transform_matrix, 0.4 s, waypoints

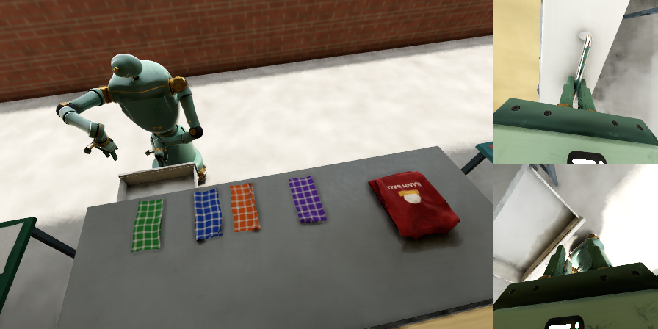R 590 -143 967, -6 -14 -99, -48 -86 15, 41. L 514 41 707, 98 3 -22, -22 -1 -98, 10. Base. Camera 1550 529 1955, -62 5 -78, 13 99 -4
right matrix: 0.874 -0.482 -0.062 0.590 -0.486 -0.864 -0.135 -0.143 0.012 0.148 -0.989 0.967; gripper: 0.041
left matrix: 0.035 -0.218 0.975 0.514 -0.999 -0.012 0.033 0.041 0.005 -0.976 -0.218 0.707; gripper: 0.010
base: 0.000 0.000 0.000

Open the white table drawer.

right matrix: 0.874 -0.481 -0.065 0.589 -0.485 -0.863 -0.138 -0.143 0.010 0.153 -0.988 0.967
left matrix: 0.042 -0.214 0.976 0.503 -0.999 -0.008 0.041 0.043 -0.001 -0.977 -0.214 0.709; gripper: 0.001
